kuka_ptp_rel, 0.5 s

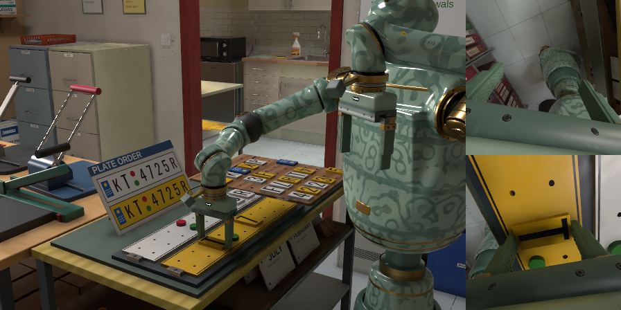R joints 72 21 -79 77 -145 105 -13, 523 -110 45, 0 1 -100, 56 -83 0, 75. L joints 139 59 -107 119 160 -121 100, 363 266 357, 0 0 -100, 0 -100 0, 110. Torso joints 372. Base. Camera 946 1026 629, -37 -89 -28, -92 39 -1

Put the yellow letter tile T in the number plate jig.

R: PTP_REL {A1 0.66, A2 0.57, A3 -0.15, A4 1.65, A5 -0.05, A6 0.89, A7 0.74}
R: GRIP(87.9)
L: PTP_REL {A1 0.31, A2 0.21, A3 0.00, A4 0.37, A5 0.19, A6 -0.07, A7 0.23}
